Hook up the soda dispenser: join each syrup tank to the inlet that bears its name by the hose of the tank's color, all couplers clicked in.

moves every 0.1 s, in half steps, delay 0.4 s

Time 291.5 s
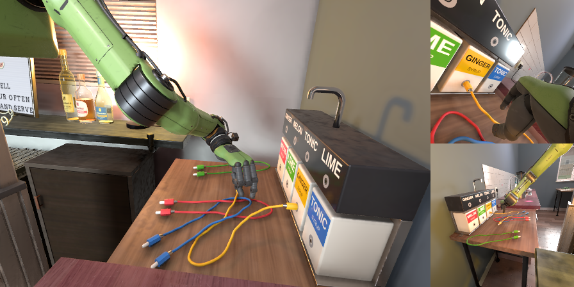C520 R520579376521590462545456422018t515524624i515570625m506543574r490540566e464516356

hold
hold
hold
hold
B500500491
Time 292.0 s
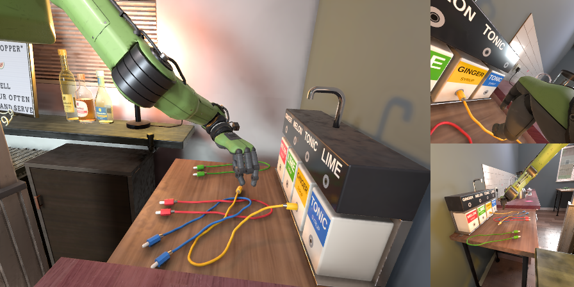C520 R520572375521590462545456422018t515524624i515570625m506543574r490540566e464510356

B500500474
R499500498 B500500454
B500500442
R498502494 B500500438
B500500442
B500500454
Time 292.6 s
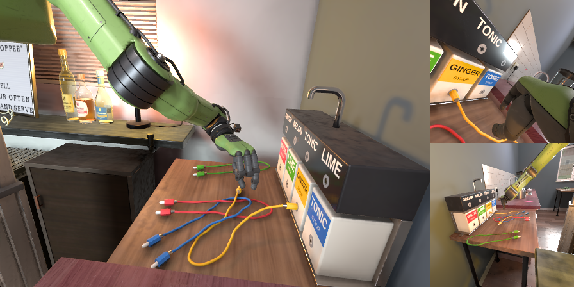C520 R519572366519590460540456420018t515523624i515570625m506543574r490540566e462510350

B500500472
R501498504
hold
R501498504
hold
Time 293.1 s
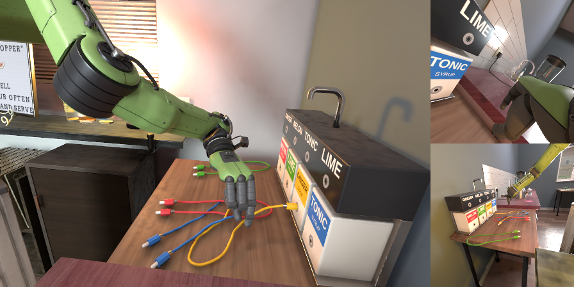C520 R512573337511590458525456414018t515524624i515570625m506543574r490540566e453510332

hold
hold
R485508499499494509500t500502500i500498500
R468518501497486520500t501510498i501489498m500500499r500500498
R451530500496480534500t500503500i500496499m500501500r500500499
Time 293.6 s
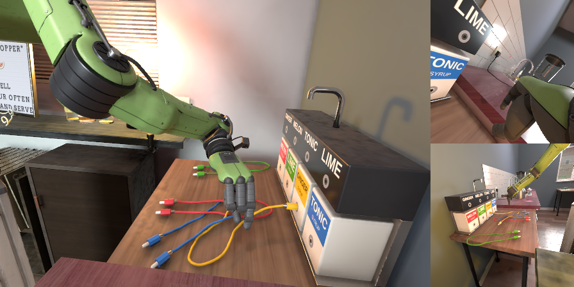C520 R513573338511590458525456414018t515524624i515570625m506543574r490540566e453510332

R441538497496476540500t500512498i501488497m500500498r500500498
R430542497496474545500t499496501i499504501m500500501r500500501
R425538499494472547500
R422528502495472549500
R421518507494474547500
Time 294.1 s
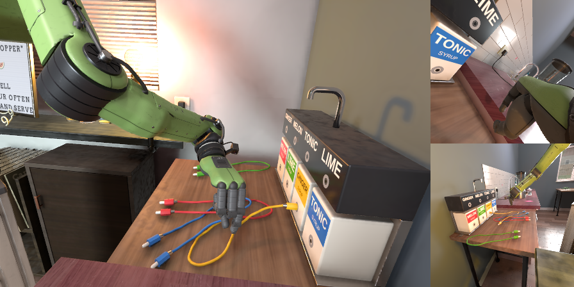C520 R505577338500590456541460418010t516529623i516564624m507543573r490540565e450510331

R427512506495478543500
R436512505495484538500i500501500
R453520505497490531500
R467526502500496522500
R482520503501498513500
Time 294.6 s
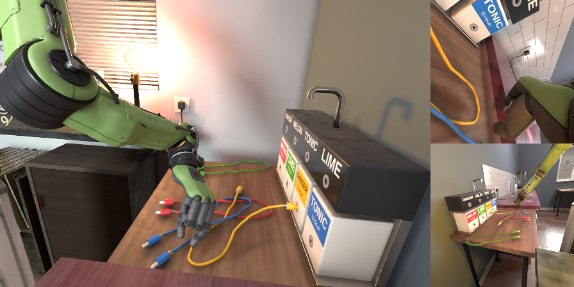C520 R483584337473582449574483435014t515526624i515567625m507543574r490540566e439513325

hold
hold
hold
R502514499502502499500
R502528499504502500500
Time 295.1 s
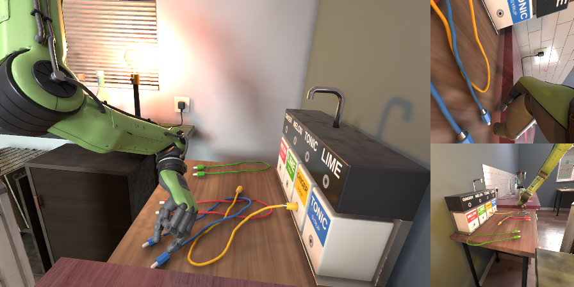C520 R475588338463575446579495439015t515526624i515568625m507543574r490540566e435516326

R502536499505502502500
R502532499505502502500
R499526498
R499520498503500501500
R500512500503500501500
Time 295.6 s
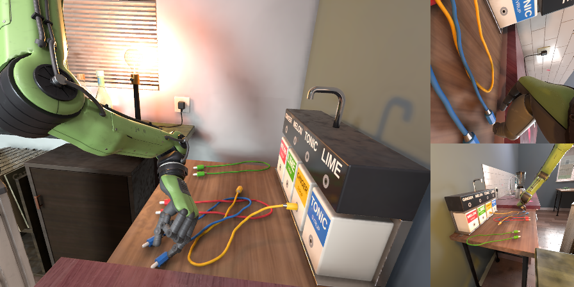C520 R475592338462576448578497438015t515526624i515568625m507543574r490540566e435517327

hold
hold
hold
Rt500505500i500496500
hold
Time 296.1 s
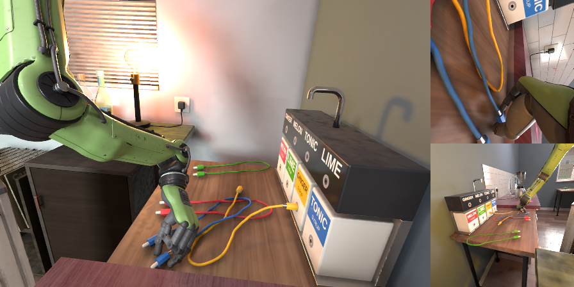C520 R475597338460577450578500437015t515526624i515568625m507543574r490540566e434519330

Ri500496500
Rt500504500i500495500
Rt500503500
Rt500503500i500495500
Rt501505498i501494498
Rt502516495i503483494m500500497r500500498
Rt503527489i505474488r500500497
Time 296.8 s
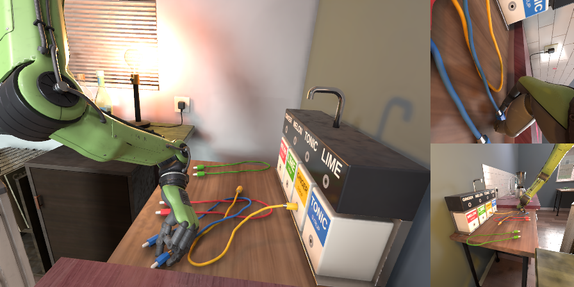C520 R475597338460577450578500437007t515531624i515562626m507543574r490540566e434519330

Rt503529488i505473487m500500497
R498494501t503530487i505472486m500500497r500500497
R498484501497500499500m500500497r500500497
R500472500495498498500m500500497
R501462502495498498500t504529488m500500497r500501497
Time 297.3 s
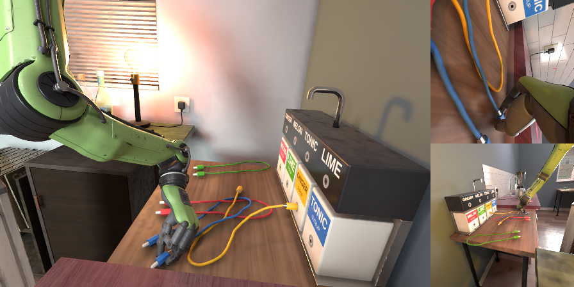C520 R475597338460577450578500437004t515532624i516560625m507543572r490541564e434519330

R499458503495496498500
R498460501495496498500t505529488m500500497r500501497
R498470501495498498500
Rt506529487m500500497r500501498
R500496500
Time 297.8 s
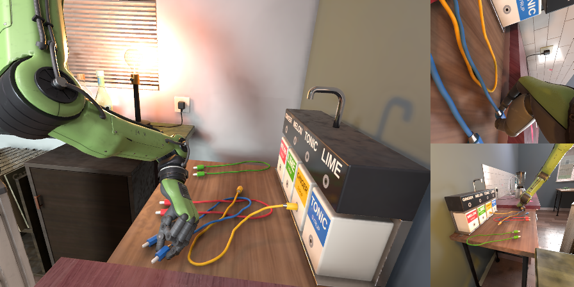C520 R475592338461576448578497438003t514533624i517560625m507543568r490541560e435517328

hold
Rm500501499r500501499
R505498502500496504500
R517496506499486513500
R534492511497476520500
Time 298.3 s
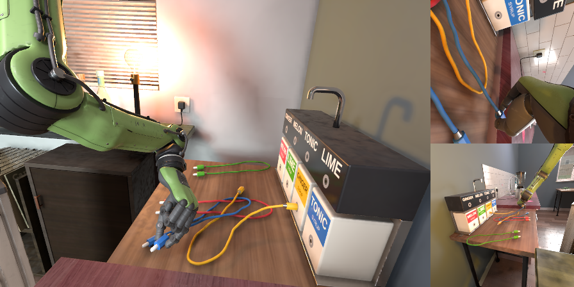C520 R475586338464575445579494440003t515534624i517560625m507544564r490542557e436515326

R550484513495466527500
R565474514492458531500
R576464514490452530500
R580458514487450528500
R582458512485448529500
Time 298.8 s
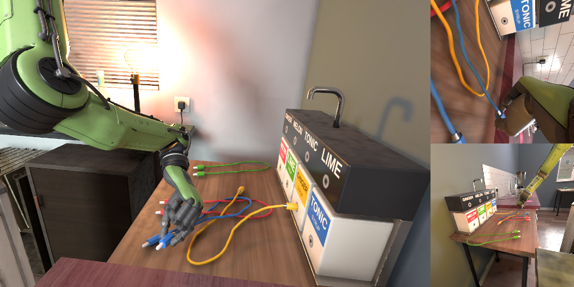C520 R480585339463570439586502449004t515534624i517560625m507544563r490543556e440514327

R576462509485448529500t506529487
R567472508484450530500
R560482507482452532500
R553492503481454533500
R546502502481454535500
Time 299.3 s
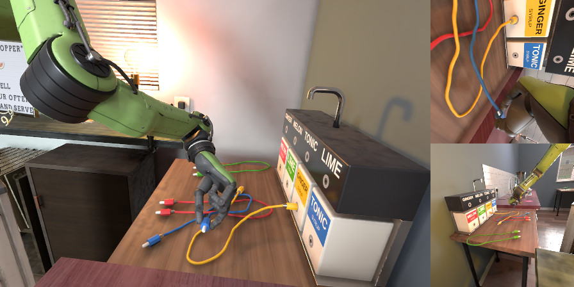C520 R498576341474556421596522484004t515534624i517560625m507544563r490543556e448510328

R541510501481454535500
R537518501479456536500
R534524500480456538500
R530528501480456538500
R529532504479456536500t506529487
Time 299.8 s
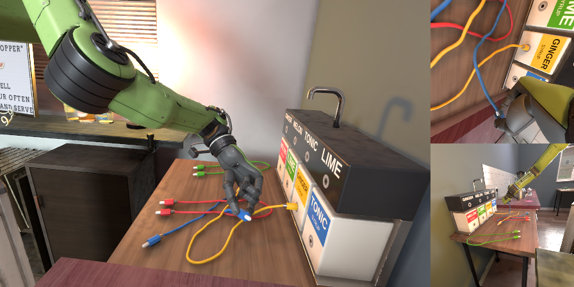C520 R515571342500537407583552520004t515534624i517560625m507544563r490543556e454508331

R527536505481454535500
R528538506481454535500
R528540506482456532500
R529538508484458530500
R531534509486464525500
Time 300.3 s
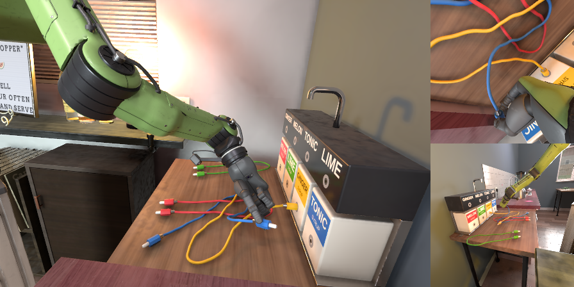C520 R525578342527524407550579535004t517533624i517560625m507544563r490543556e454512337

R537524507488470520500
R540516504492480512500
R535508502
R526504501
R511500500500500500500t502529487i504472486
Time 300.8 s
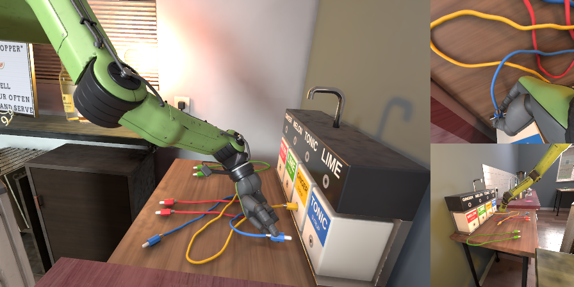C520 R533586344551521417517593534004t518533624i517560625m507544563r490543556e454516343

hold
hold
hold
R504500500492494507500
R506500500487488516500
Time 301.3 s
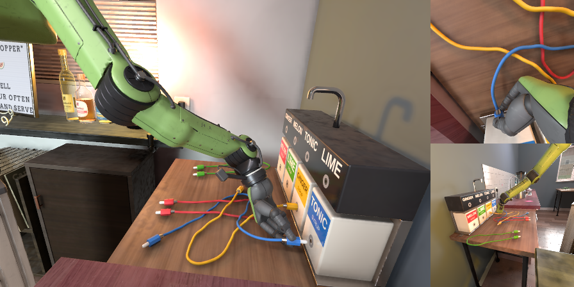C520 R541589344557522421509594532004t518533624i517560625m507544563r490543556e458517350

R505500502483486517500
R503500503487488516500t501528488
R501500502491494510500
hold
hold
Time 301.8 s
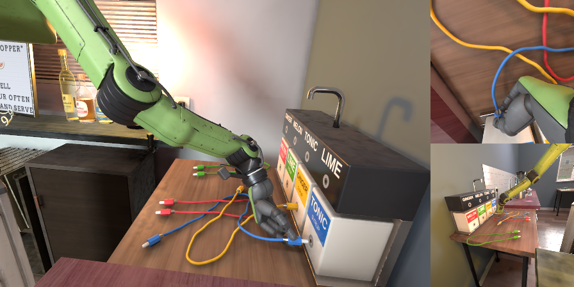C520 R542589344560520423501597526004t518533624i516560625m507544563r490543556e459517353

hold
R499498498500498500500
R502498499498498501500
R506498498
R509498501
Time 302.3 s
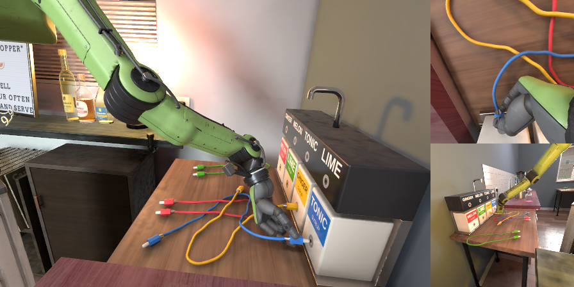C520 R542589345562520424494598521004t518533624i516560625m507544563r490543556e459517354

R509500501500500500500
R509498501
R506500500t500528488i505471486
hold
hold
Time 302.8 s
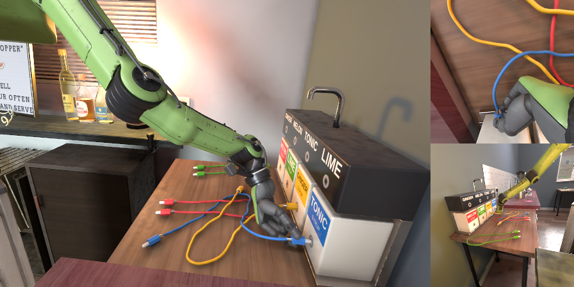C520 R543588344562520424493598520004t518533624i516560625m507544563r490543556e460517355

R506500500t501531486i506468484
R513498499502500499500t501534484i506466482
R520496501i507466481
R525492503
R527492505
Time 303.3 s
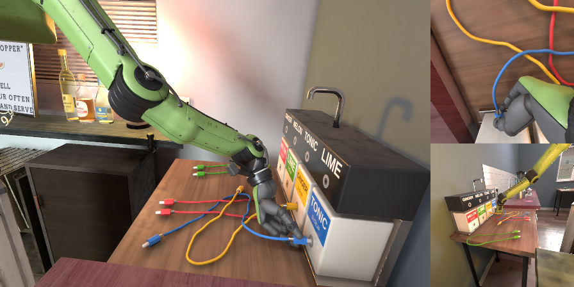C520 R544588344562520424493598521004t517533624i516560625m507544563r490543556e461517356

R532490505504498499500
R534492504t502534483
R532492505
R531488503
R530484501
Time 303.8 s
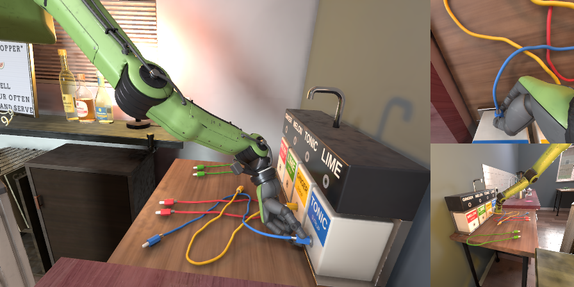C520 R546588345561521424492597521003t519534624i516560625m507544563r490543556e463516359

R529486497
R531490497
R532488499
R530488499
R518492497500496496500
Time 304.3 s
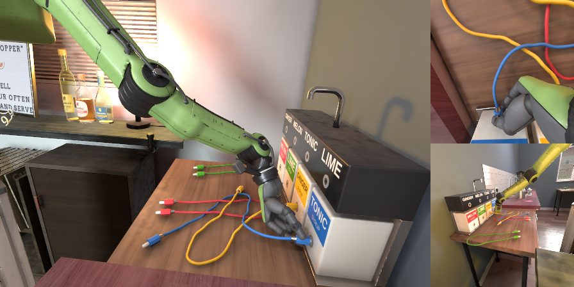C520 R547588345561522424492597522002t522535623i516561625m507544563r490543556e464516361

R505496496
R498498494499498496500
R496500495
hold
hold
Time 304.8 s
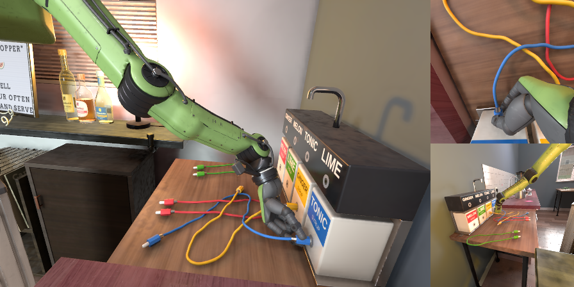C520 R546588345562522425492597522003t521535623i516560625m507544563r490543556e463516360

R499498496
hold
R503496497
R507492497
R513490501
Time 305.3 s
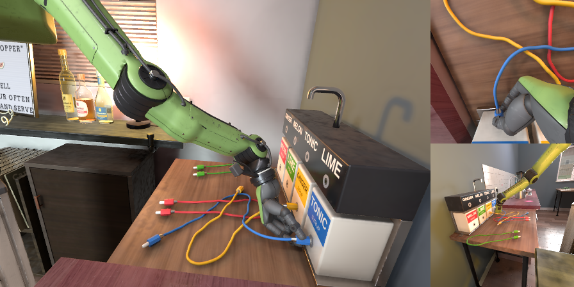C520 R546589345562521425493597521003t520535624i516560625m507544563r490543556e462517358

R518490502
R520490501t502533484
hold
hold
hold
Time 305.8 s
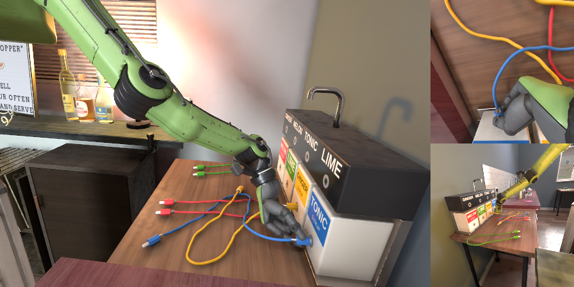C520 R546588345562521424493597521003t520535623i516561625m507544563r490543556e462516358

R520490497
R524488495
R525488497t499532484
R523490498
R523488498
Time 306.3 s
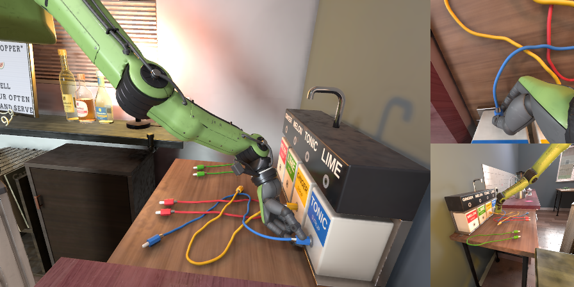C520 R546588345562521424492597521002t521535623i516561625m507544563r490543556e463516359

R522484496
R524486495
R523490493
hold
R522488496
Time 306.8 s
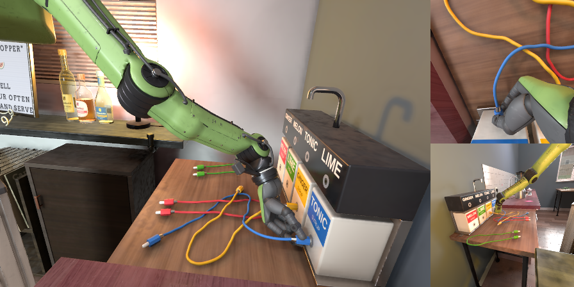C520 R547588345561522424492597521002t522536623i516562625m507544563r490543556e463516360

hold
hold
R526486494
R529484493
hold
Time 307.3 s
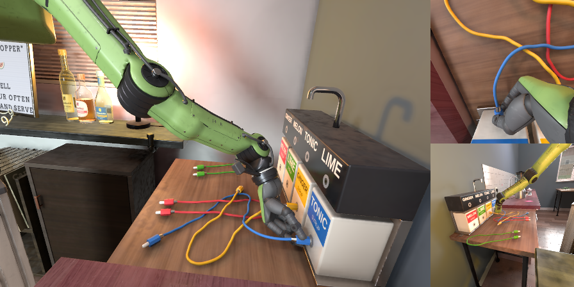C520 R547588345561522424492597521002t522536623i516562625m507544563r490543556e464516360

R530486495
R530484495
R529480493
R529482491
R529486491
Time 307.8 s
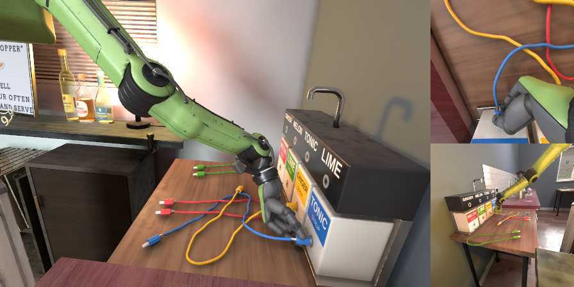C520 R547588345561522424492597521002t522537623i516562625m507544563r490543556e464516361

hold
R522486496
hold
hold
R514490497
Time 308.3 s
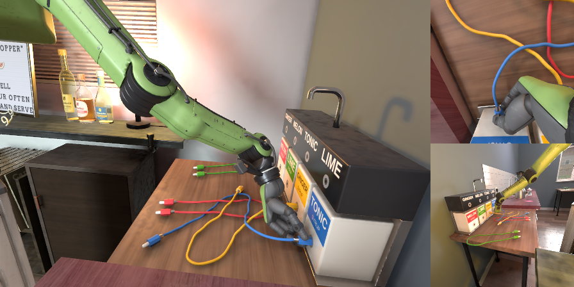C520 R548588344561521424492597521001t521537623i516563625m507544563r490543556e464515361

R506494498
R503498497
R501500497
R497500499
R493500498t501533483i507465482m500501500
R493500498
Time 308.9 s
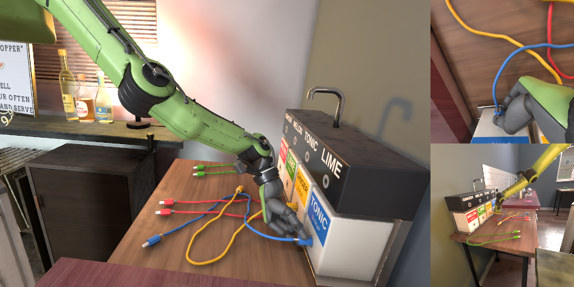C520 R547588344562521424492597521002t520537623i516562625m507544563r490543556e464516360

hold
hold
Rt501518493i503481493
Rt500499500i500499500
Rt500498500i500501500
